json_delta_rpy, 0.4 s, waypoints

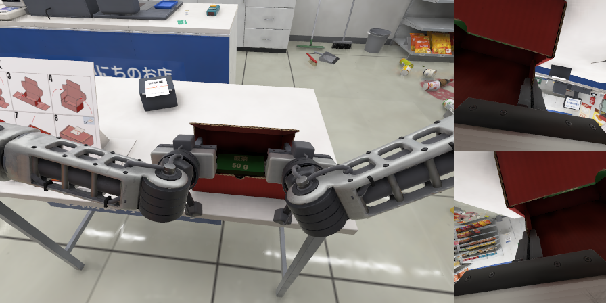R 475 -92 927, 92 -1 -40, 2 100 3, 2. L 474 115 925, 92 1 -40, -3 100 -3, 2. Base. Head 6 45. Camera 120 8 1262, 70 7 -71, 10 -99 0

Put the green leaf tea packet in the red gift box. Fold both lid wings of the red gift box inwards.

{"right": {"position": {"x": 0.9, "y": -0.1, "z": -4.8}, "rotation": {"roll": -0.1, "pitch": 1.5, "yaw": 0.3}, "grip": 0.00}, "left": {"position": {"x": 1.1, "y": 0.1, "z": -0.5}, "rotation": {"roll": 0.1, "pitch": 0.2, "yaw": 0.0}, "grip": 0.20}, "base": {"forward": -0.1, "left": 0.0, "turn_left": 0.0}, "head": {"pan": -0.1, "tilt": 0.0}}
